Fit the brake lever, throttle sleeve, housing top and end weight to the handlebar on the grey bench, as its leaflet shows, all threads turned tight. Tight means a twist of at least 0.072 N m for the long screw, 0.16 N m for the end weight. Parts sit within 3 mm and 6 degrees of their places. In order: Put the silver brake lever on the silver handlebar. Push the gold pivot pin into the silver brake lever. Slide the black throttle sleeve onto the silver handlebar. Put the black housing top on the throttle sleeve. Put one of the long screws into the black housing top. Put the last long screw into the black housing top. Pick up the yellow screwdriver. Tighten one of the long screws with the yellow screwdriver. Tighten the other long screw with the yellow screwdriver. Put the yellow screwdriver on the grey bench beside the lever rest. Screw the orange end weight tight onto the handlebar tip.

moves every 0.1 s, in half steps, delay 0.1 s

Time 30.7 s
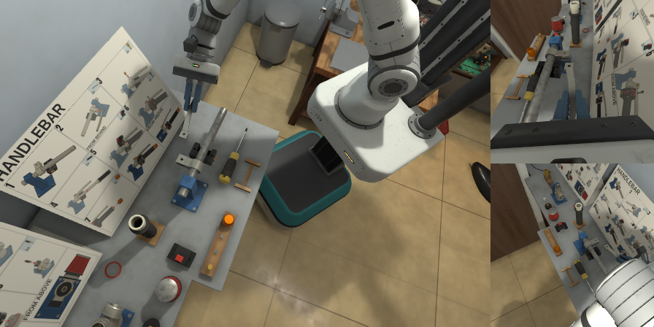C568 R481652341484562423402499520011e547544373

R460506439
R473528458498502501500
R490532478
R500520494
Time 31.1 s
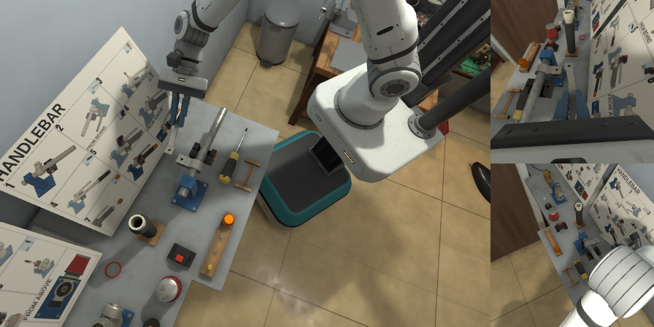C568 R475656331483561423402499521011e543548369

R502508499
hold
hold
R500500500
R502504499
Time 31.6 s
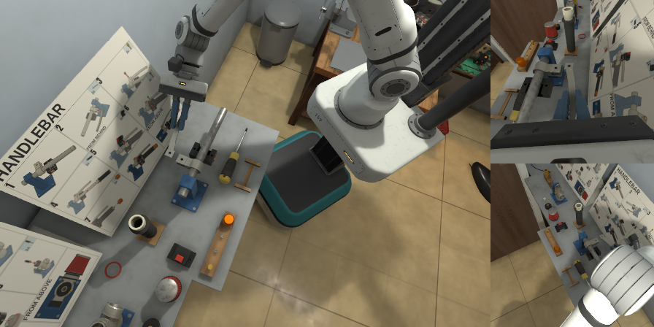C568 R475657331483561423402499521011e542548369

R504508499498498501500
R506508498
R506508498
R509508495
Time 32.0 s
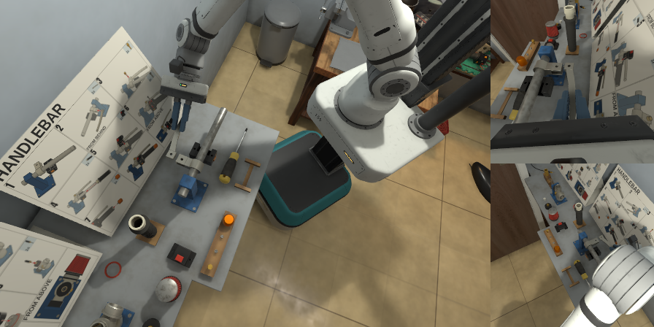C568 R476659331483561422402499520011e541549369

R509506495
R508504498
R506502498
hold
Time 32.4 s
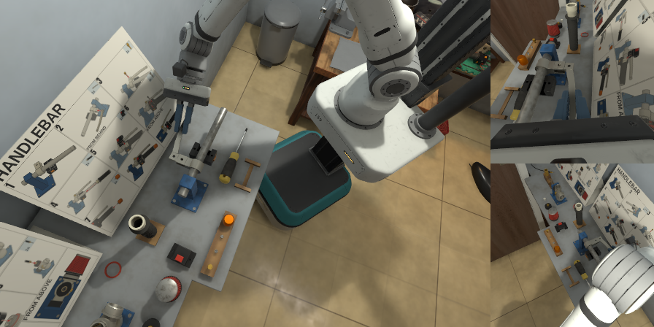C568 R478660330483561422402499521011e541549368

R504502499
R504504499
hold
R504504499500498500500
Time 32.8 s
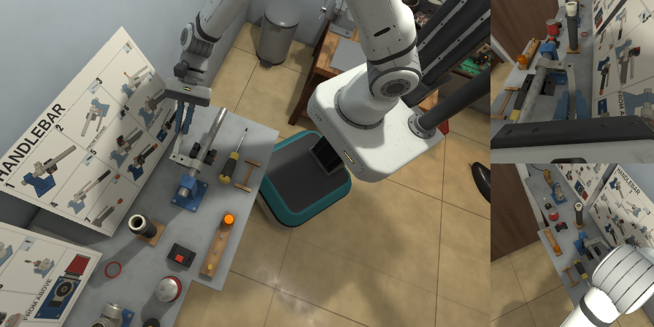C568 R478661330483561422402499520011e541549368

hold
R502500499
R502496499
R504496499
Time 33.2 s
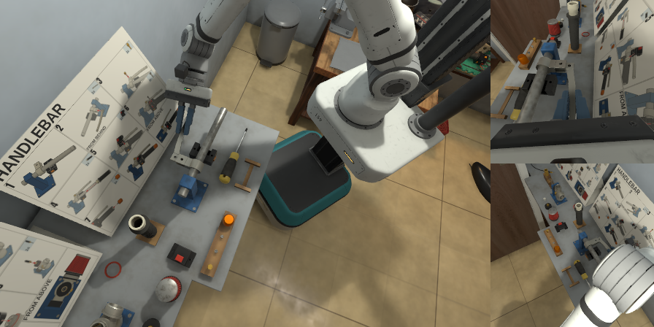C568 R478661330483560422402499520011e541549368

R506498498
hold
hold
hold
R504498499
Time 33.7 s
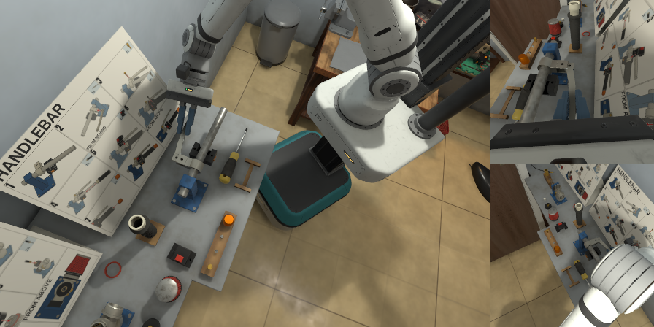C568 R479661330483561422402499520011e541549368

R507498496502498501500
R511498495
R511498495500500500500
R512500497
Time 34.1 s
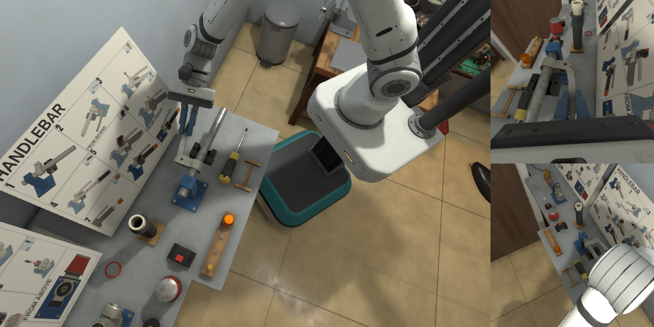C568 R481661329483561423402498520011e542548367

R510502497496500501500
R508502498494500502500
R504502499494500502500
hold
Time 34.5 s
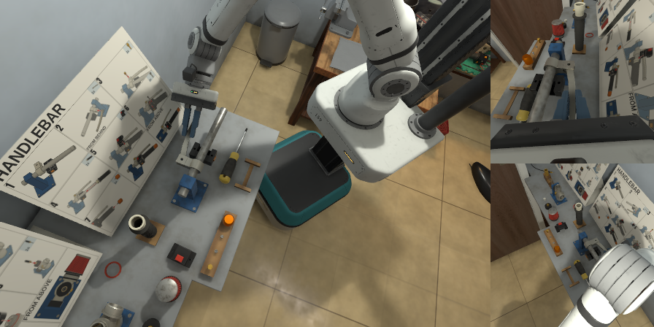C568 R483661328483559421402498520011e542548368

hold
hold
R500498500500500500511
hold
hold
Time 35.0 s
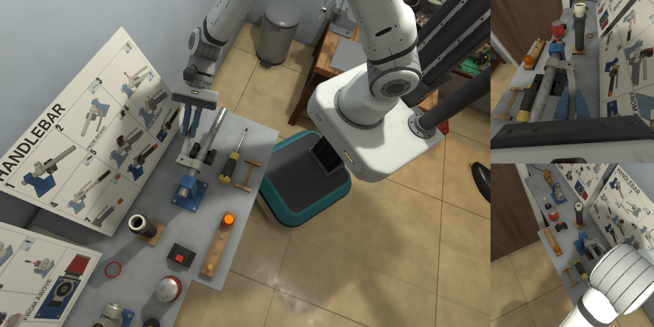C568 R483661328483559421402498520019e542548368

hold
hold
hold
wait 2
R500482500
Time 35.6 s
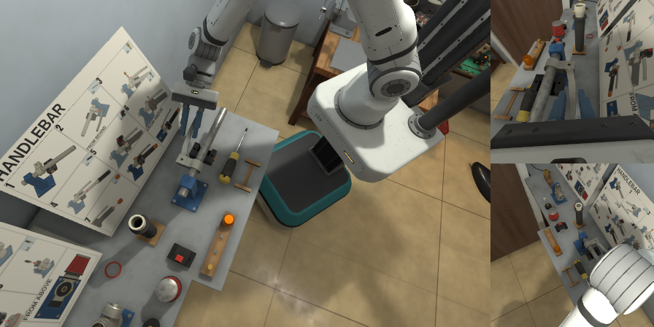C568 R483661328483559421402498520022e542548368

R501462498502500499507
R506454486509506495500
R512458468516514491500
R522468444523524487500
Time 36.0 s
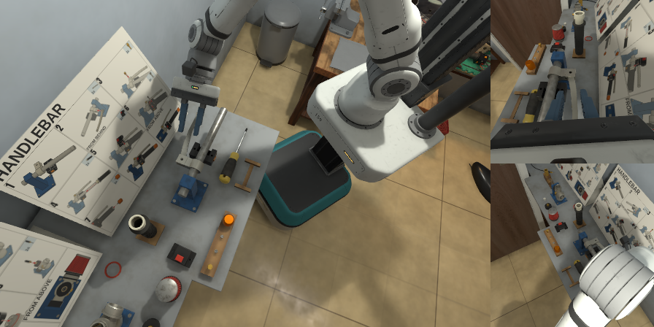C568 R484653325481564426403500525029e550541364

R529476427529530486500
R533486418529534486500
R530494417526534489500
R530500415523536493500
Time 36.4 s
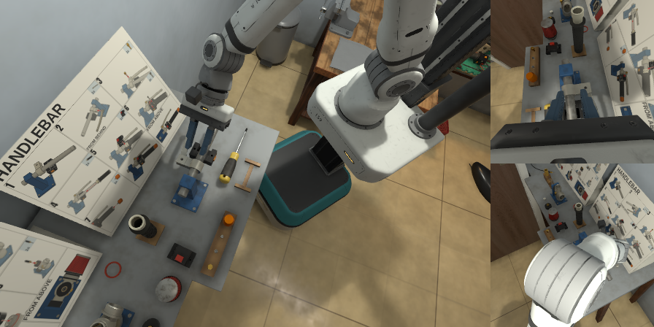C568 R491650305472581448413502550029e564532350

R530502415518538499500
R530506415513538503500
R527510418510536506500
R520510432508530506500
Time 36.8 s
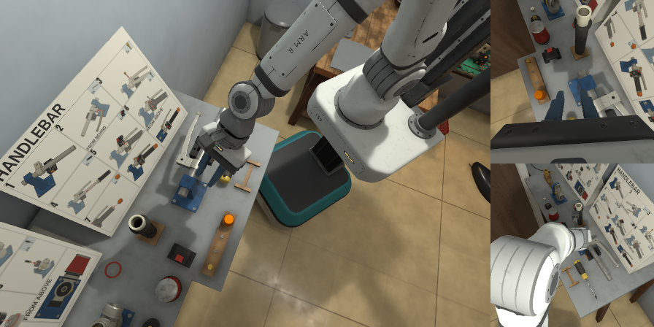C568 R497651287458584466430494571029e572530338

R514508448504522507500
R511506457500520508500
R512510453498520509500
R517516435496526514500
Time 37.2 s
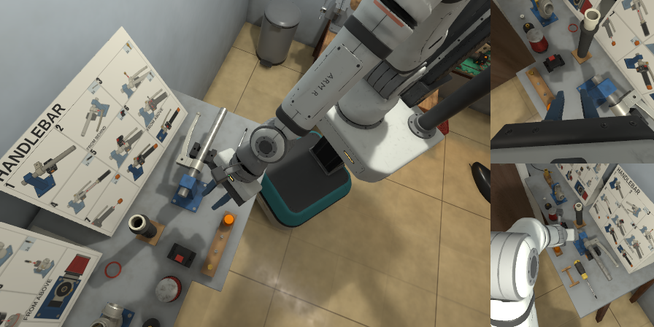C568 R499653278450582473441491580029e574532329

R520522417493534521500
R522528409490536524500
R520532409485536527500
R515538415479534529500
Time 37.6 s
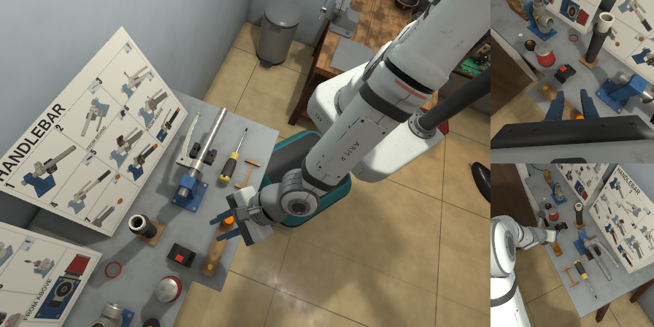C568 R504659260432571483466490593029e575540311

R511542422479530529500
R503538443482522524500
R495530468486514516500
R494518487491508507500
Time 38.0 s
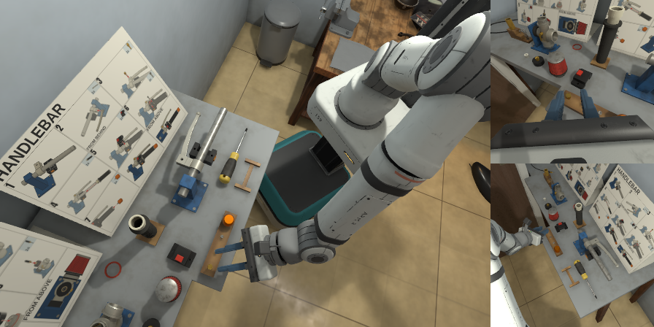C568 R504667247418556487484499599029e575553294

hold
hold
hold
R491514496
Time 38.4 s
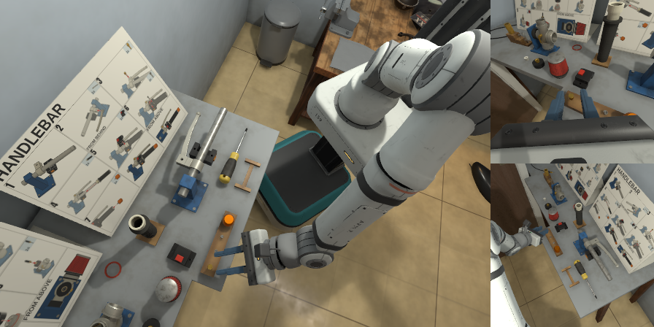C568 R504668246418556488485500599029e575554293

R481530493501500502500
R477534492
R481528493
R486520496
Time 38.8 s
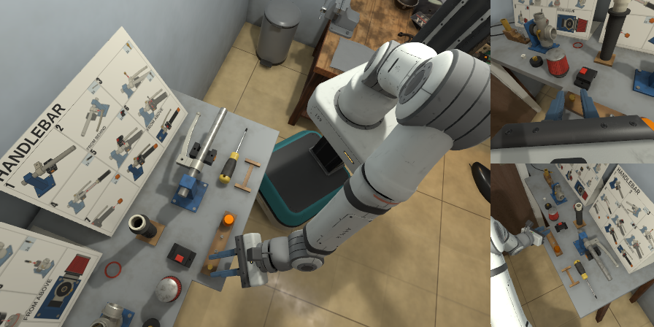C568 R500674245417555488485499599029e571560290

R489514499
R494506500
hold
R502500499
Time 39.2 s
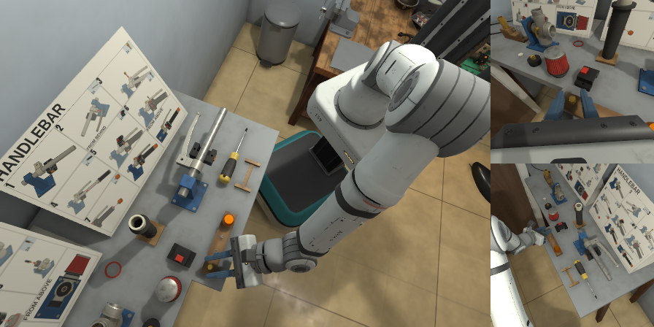C568 R499676245417555488485499599029e570562289

R502500499500500500471
R500500500
hold
hold
hold
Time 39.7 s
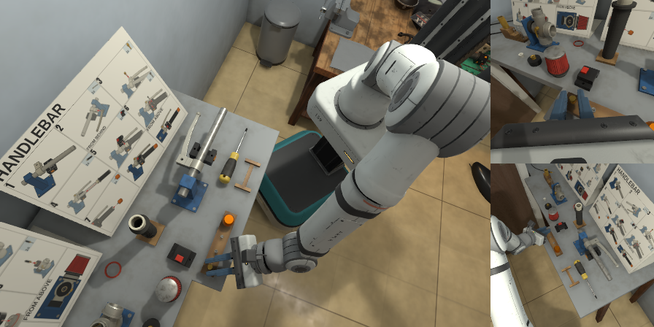C568 R499676245417555488485499599012e570562289

hold
hold
hold
R500480500
R499458502
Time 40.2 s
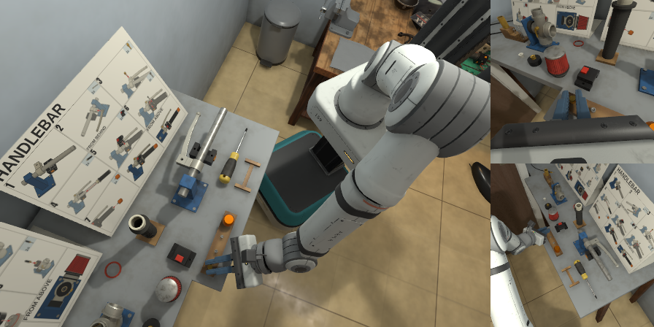C568 R498675244417555488485499599012e570561289

R496440516500504500500
R492432531500510500500
R484428552500514500500
R476428571500518500500
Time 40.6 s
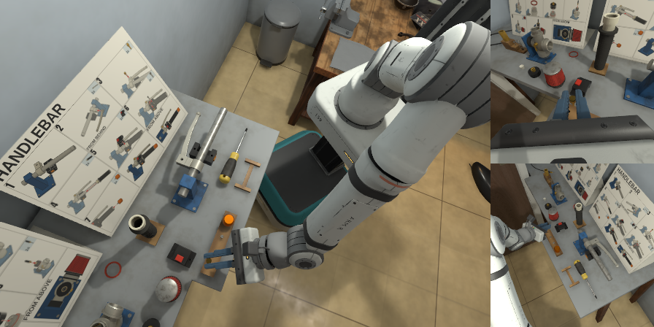C568 R497661251417555493491500600012e573551298

R472434585500520500500
R472440591500522500500
R471446596502522499500
R471452597502522499500
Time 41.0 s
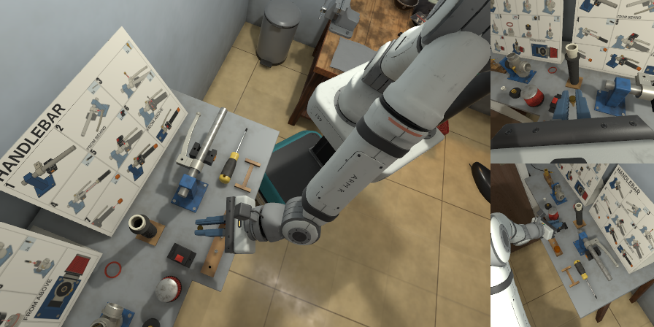C568 R491648270417555505506500600012e574541310

R470460600500522500500
R469468604500524500500
R468478607500524500500
R470490606500522500500
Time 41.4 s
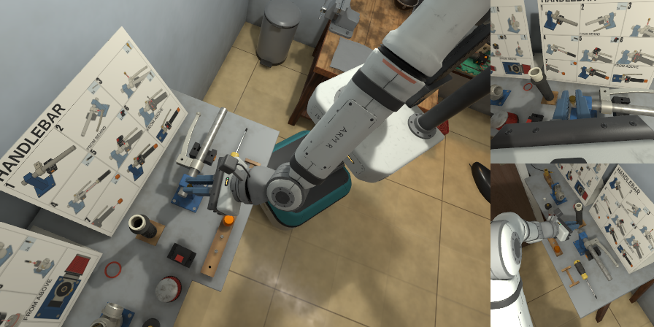C568 R483641295419556520524500597012e573536321

R470506600502522499500
R473522589502520499500
R483536557500514500500
R494538524
